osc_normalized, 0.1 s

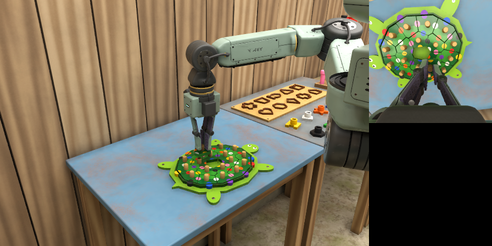R 615 32 80, 1 0 -100, 20 98 0, 11. Base. Camera 28 551 497, 72 -56 -41, -63 -78 -3

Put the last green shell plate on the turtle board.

[-0.041, -0.032, -0.035, 0.002, 0.004, 0.053, 0.88, 0.000, 0.000, 0.000]
